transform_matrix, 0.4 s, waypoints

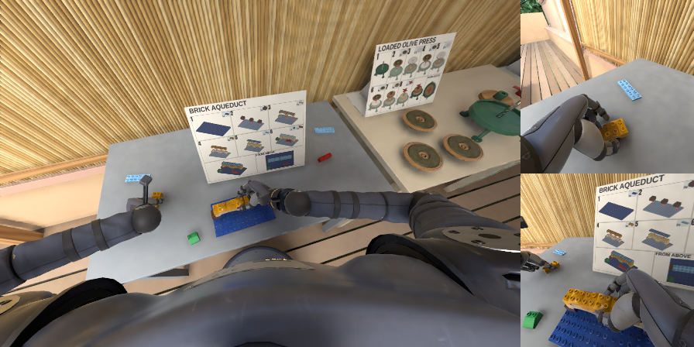R 346 27 807, -11 68 -72, 99 16 0, 16, tips 16 25 124, 15 67 126, 6 45 62, -10 43 56, -22 41 51. L 413 361 764, 51 -9 -86, -16 -99 0, 25, tips 15 -19 124, 15 -74 125, 6 -44 74, -10 -40 66, -22 -39 60. Base. Head -8 60. Camera 116 -9 1387, 50 -7 -87, -14 -99 0
right matrix: -0.117 0.987 -0.113 0.346 0.711 0.163 0.684 0.027 0.693 0.000 -0.721 0.807; gripper: 0.016; thumb: 0.016 0.025 0.124; index: 0.015 0.067 0.126; middle: 0.006 0.045 0.062; ring: -0.010 0.043 0.056; little: -0.022 0.041 0.051
left matrix: 0.846 -0.162 0.508 0.413 -0.138 -0.987 -0.085 0.361 0.515 0.002 -0.857 0.764; gripper: 0.025; thumb: 0.015 -0.019 0.124; index: 0.015 -0.074 0.125; middle: 0.006 -0.044 0.074; ring: -0.010 -0.040 0.066; little: -0.022 -0.039 0.060
base: 0.000 0.000 0.000
head: -0.139 1.047

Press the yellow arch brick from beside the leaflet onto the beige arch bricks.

right matrix: -0.116 0.987 -0.113 0.346 0.713 0.162 0.683 0.027 0.692 -0.001 -0.722 0.808; gripper: 0.024; thumb: 0.016 0.019 0.124; index: 0.016 0.073 0.126; middle: 0.006 0.045 0.065; ring: -0.010 0.043 0.057; little: -0.021 0.041 0.052
left matrix: 0.846 -0.162 0.508 0.413 -0.137 -0.987 -0.085 0.361 0.515 0.002 -0.857 0.761; gripper: 0.016; thumb: 0.015 -0.026 0.124; index: 0.015 -0.067 0.125; middle: 0.007 -0.043 0.074; little: -0.021 -0.039 0.060
head: -0.139 1.046
